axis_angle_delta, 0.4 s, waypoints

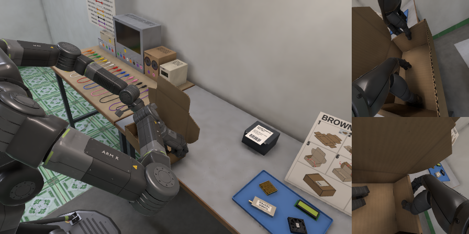R 459 -224 858, 0 0 -100, 75 -66 0, 30, tips 23 25 123, 23 72 125, 6 68 124, -10 41 59, -21 40 54. L 469 -59 815, 1 -2 -100, -33 94 -2, 91, tips 16 8 124, 24 -97 126, 6 -99 124, -10 -40 65, -21 -40 58. Base. Camera -13 -678 1555, 57 55 -61, 72 -69 6

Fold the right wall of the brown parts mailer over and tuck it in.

right position: -0.9 0.4 -1.3; rotation: 0.21 -0.03 -0.98 16.9; gripper: 3.2; thumb: -0.6 -0.4 0.1; index: 0.1 -0.5 0.0; middle: 0.0 -0.1 0.1; ring: 0.0 0.1 0.0; little: 0.0 0.0 0.0
left position: -0.3 0.4 -1.2; rotation: 0.74 0.61 -0.28 0.7; gripper: 7.6; thumb: -0.1 -0.4 0.1; index: 0.0 0.0 0.0; middle: 0.0 0.1 0.1; ring: 0.0 0.0 0.0; little: 0.0 0.0 0.0
base: 0.0 0.0 0.0
